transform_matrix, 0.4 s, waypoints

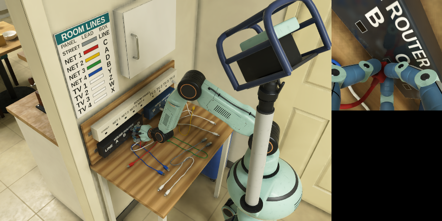R 642 109 76, 86 -4 -50, 20 -89 42, 9, tips 0 -17 146, 4 2 145, -13 8 146. Base. Camera -186 913 1200, 46 -61 -64, -80 -60 -1
matrix: 0.461 0.198 0.865 0.642 0.463 -0.885 -0.044 0.109 0.757 0.420 -0.500 0.076; gripper: 0.009; thumb: 0.000 -0.017 0.146; index: 0.004 0.002 0.145; middle: -0.013 0.008 0.146
base: 0.000 0.000 0.000

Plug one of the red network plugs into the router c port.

matrix: 0.436 0.243 0.867 0.628 0.496 -0.869 -0.006 0.109 0.751 0.432 -0.499 0.073; gripper: 0.016; thumb: 0.000 -0.021 0.146; index: 0.008 0.004 0.145; middle: -0.016 0.009 0.146
